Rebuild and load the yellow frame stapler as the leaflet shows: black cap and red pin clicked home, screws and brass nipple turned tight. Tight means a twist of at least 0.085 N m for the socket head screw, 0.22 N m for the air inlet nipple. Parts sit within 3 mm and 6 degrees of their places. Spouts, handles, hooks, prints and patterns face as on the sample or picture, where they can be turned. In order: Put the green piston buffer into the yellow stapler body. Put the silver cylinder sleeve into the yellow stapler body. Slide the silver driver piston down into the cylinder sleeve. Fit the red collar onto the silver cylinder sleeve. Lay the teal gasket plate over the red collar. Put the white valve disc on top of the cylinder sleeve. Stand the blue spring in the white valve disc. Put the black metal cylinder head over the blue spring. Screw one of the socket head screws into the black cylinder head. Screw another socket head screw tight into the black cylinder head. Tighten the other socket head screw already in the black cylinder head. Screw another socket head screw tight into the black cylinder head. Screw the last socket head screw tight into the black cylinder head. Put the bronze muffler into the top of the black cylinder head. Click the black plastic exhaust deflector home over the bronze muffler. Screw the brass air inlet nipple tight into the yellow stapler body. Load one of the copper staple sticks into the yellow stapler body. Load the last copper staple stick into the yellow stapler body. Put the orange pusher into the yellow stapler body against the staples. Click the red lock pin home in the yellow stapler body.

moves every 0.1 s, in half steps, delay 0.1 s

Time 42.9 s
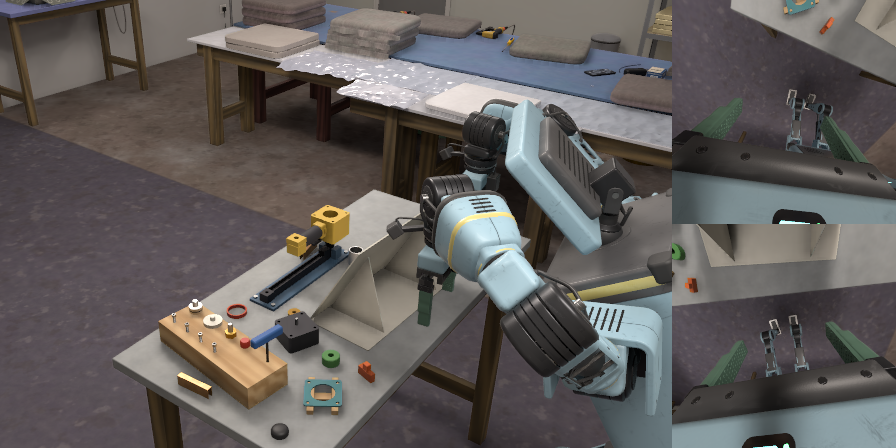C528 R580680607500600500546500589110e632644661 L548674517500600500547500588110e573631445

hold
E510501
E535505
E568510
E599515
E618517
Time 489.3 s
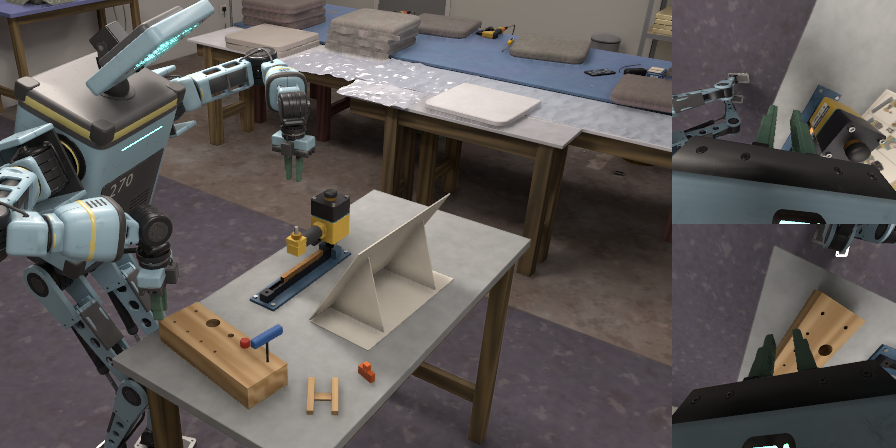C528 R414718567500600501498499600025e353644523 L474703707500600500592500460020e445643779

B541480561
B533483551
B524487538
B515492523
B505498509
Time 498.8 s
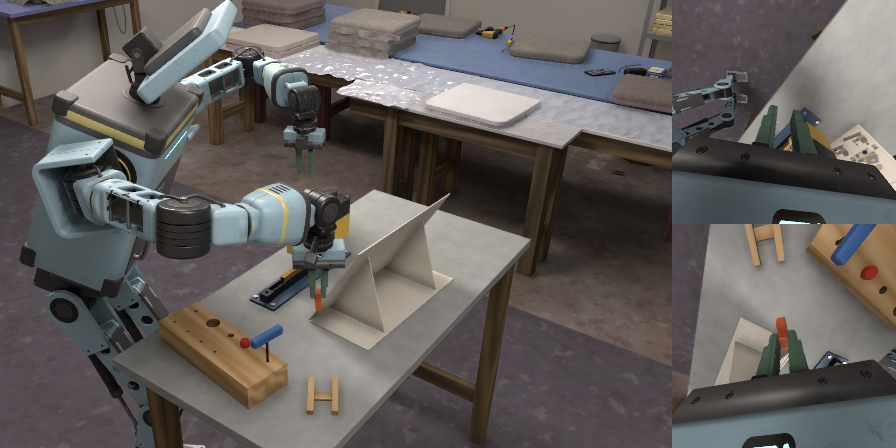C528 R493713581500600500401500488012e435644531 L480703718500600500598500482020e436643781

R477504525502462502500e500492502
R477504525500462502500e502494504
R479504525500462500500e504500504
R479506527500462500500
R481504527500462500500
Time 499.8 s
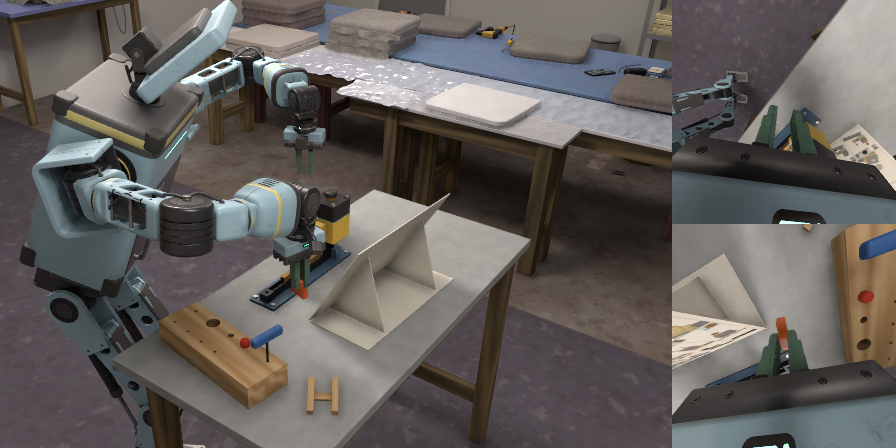C528 R483714593500600500425500434012e436644533 L480703718500600500598500482020e436643781

hold
R491502512500484500500
R485504523500468500500
R483504529500462500500
R483502531500462500500
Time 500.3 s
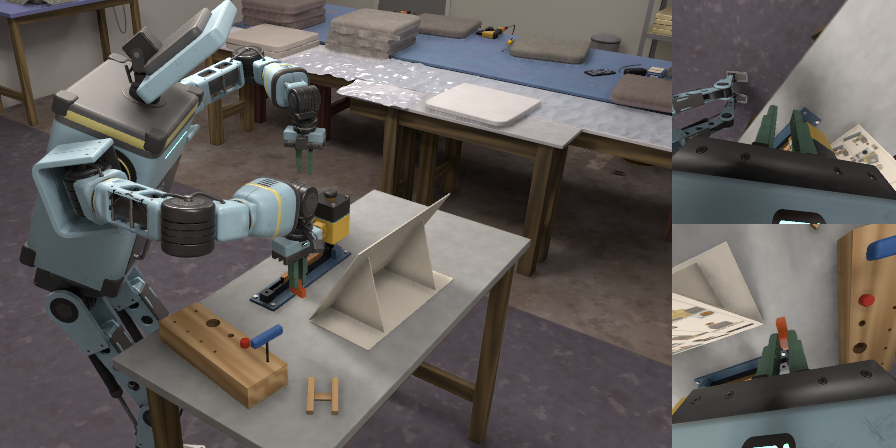C528 R481715595500600500434500425012e437644533 L480703718500600500598500482020e436643781

R483504531500462500500
R485504529500462500500
R485504529500462500500e511496515
R485504531500462500500e513496517
R487504531500462502500e513498517
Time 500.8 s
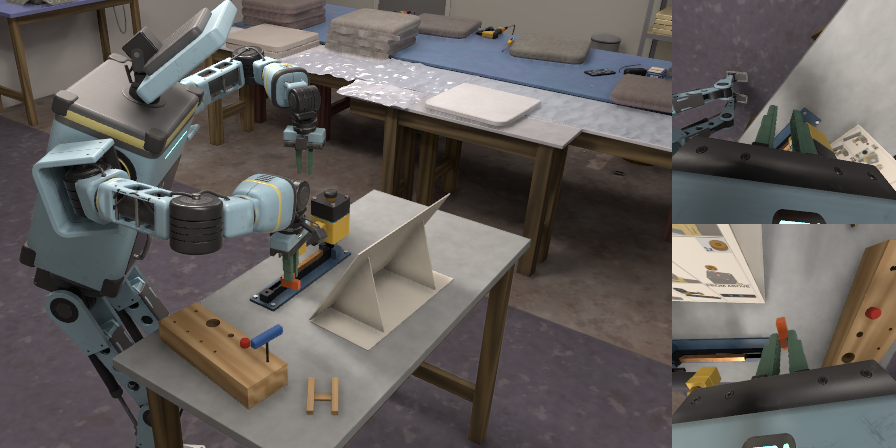C528 R476716604500600500465500407012e440644537 L480703718500600500598500482020e435643781

R487504531500462502500
R489502532500464500500
R486506533500464500500
R488504534500462500500
R488504534500462500500
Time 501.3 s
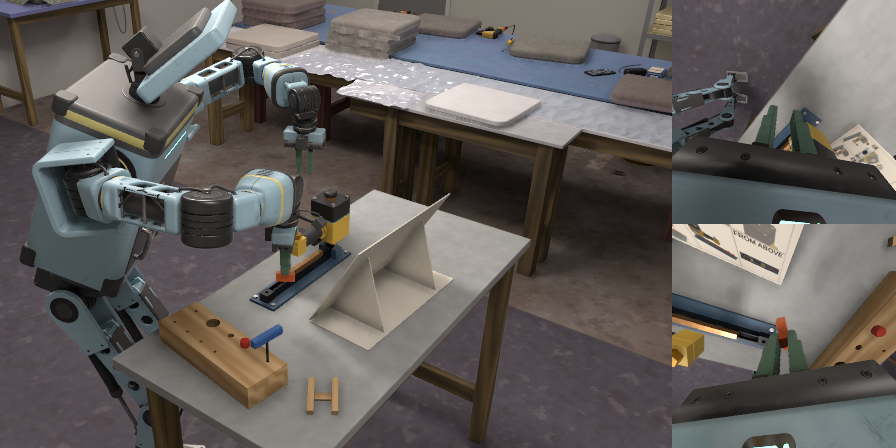C528 R472717612500600500499500400012e444645542 L480703718500600500598500482020e436643781

R490504534500462500500
R490504534502462500500
R488504534502462500500
R488504534500462500500e515496529
R488506534500462500500
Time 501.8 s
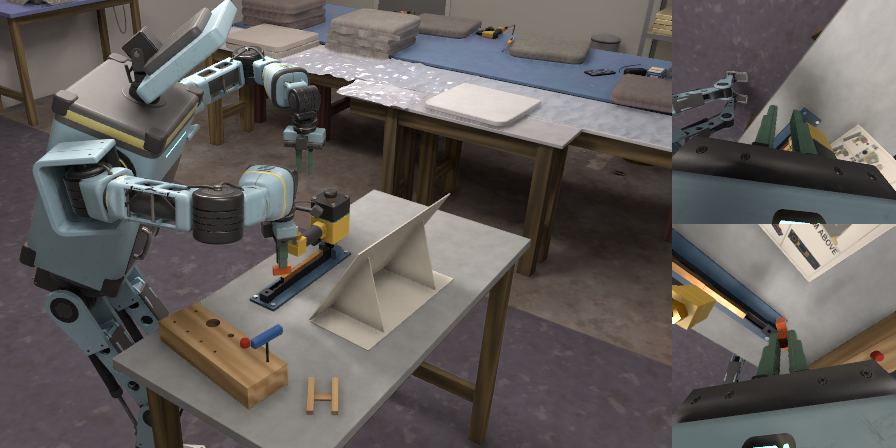C528 R469718621500600501535501406012e448646549 L480703718500600500598500482020e436643781

R488506534500462500500
R488510534500462500500
R490512534500464500500
R490518534500464500500
R491526532500464500500
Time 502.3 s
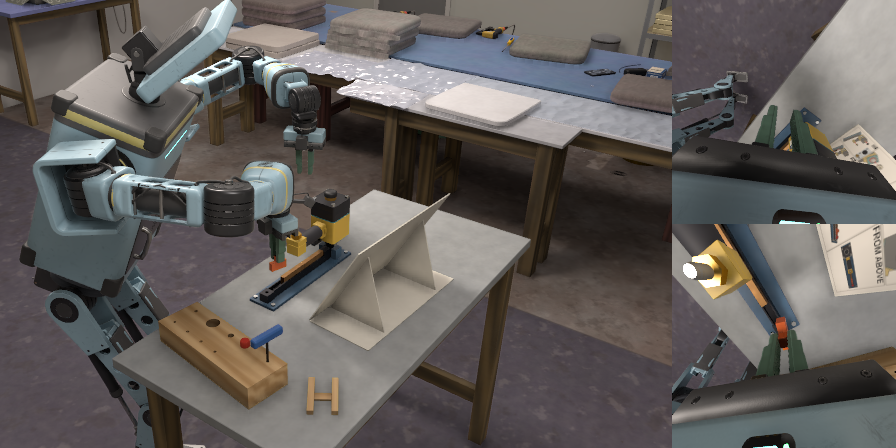C528 R466721631500600500566500425012e452647557 L480703718500600500598500482020e436642781

R491538526500470500500
R493544518500480500500
R496538508500490500500
R500526502
R500514500
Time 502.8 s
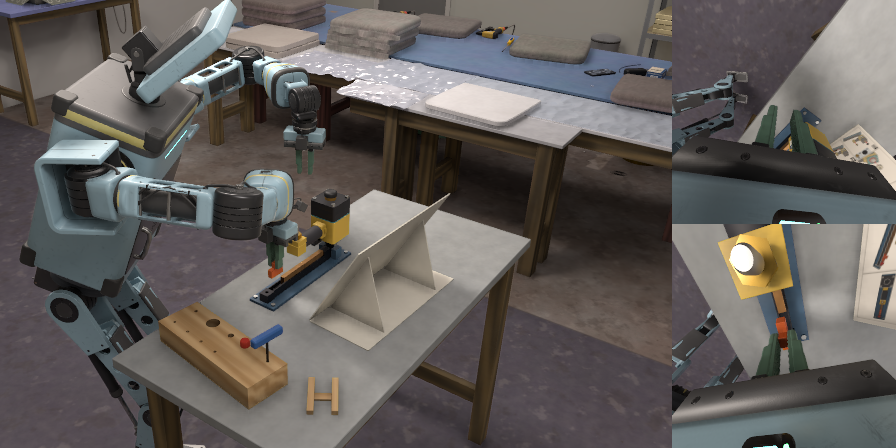C528 R464730637500600500582500443012e454653563 L480703718500600500598500482020e436642781

hold
hold
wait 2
R498506496
R498514492498498500500
R500518494
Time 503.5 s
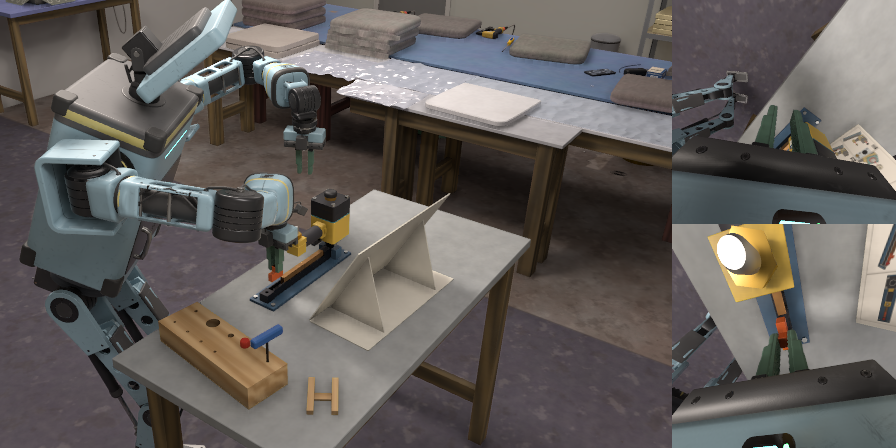C528 R464732636500600500582500443012e454654563 L480703718500600500598500482020e435642781

R500518498
R500518504
R500516506e504504508
R500512504e502500504
R502508500
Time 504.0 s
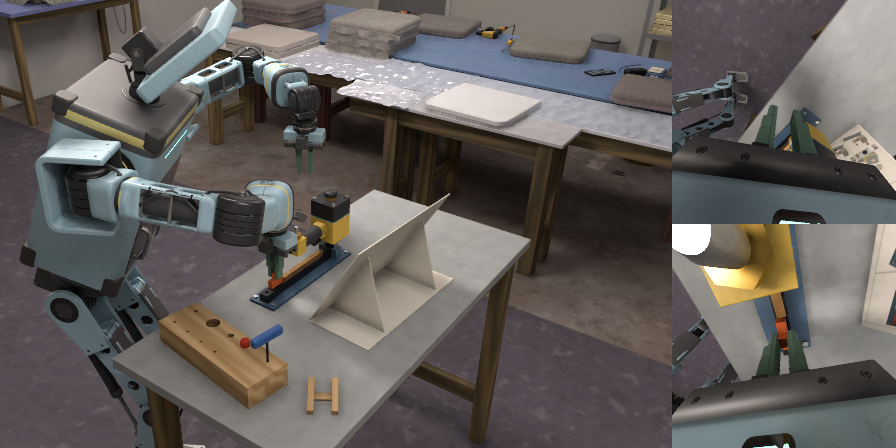C528 R464737636500600499582500443012e455657564 L480703718500600500598500482020e436643781

R502508498
R502508496
R504508496
R506510494
R502518496
